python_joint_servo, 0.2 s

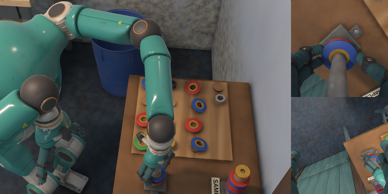R joints 154 80 -83 110 129 -105 -22, 393 -194 299, 0 0 -100, 0 100 0, 126, tips 0 -75 146, 12 74 147, -12 74 147. L joints 134 32 -99 69 -65 77 128, 572 -24 66, -1 -3 -100, 36 93 -3, 50, tips 0 34 145, 12 -33 147, -12 -34 147. Torso joints 358. Base. Camera 768 -486 1089, -28 54 -79, 88 47 1
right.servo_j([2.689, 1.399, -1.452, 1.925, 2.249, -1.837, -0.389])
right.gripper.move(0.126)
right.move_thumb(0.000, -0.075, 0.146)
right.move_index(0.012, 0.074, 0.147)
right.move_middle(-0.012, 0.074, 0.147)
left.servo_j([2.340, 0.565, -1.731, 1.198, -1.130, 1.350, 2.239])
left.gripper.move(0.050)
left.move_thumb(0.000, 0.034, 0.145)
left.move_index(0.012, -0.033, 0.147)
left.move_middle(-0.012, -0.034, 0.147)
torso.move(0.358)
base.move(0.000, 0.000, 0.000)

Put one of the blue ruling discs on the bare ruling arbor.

left.servo_j([2.349, 0.568, -1.725, 1.195, -1.124, 1.361, 2.237])
left.gripper.move(0.053)
left.move_thumb(0.000, 0.036, 0.145)
left.move_index(0.012, -0.035, 0.147)
left.move_middle(-0.012, -0.036, 0.147)
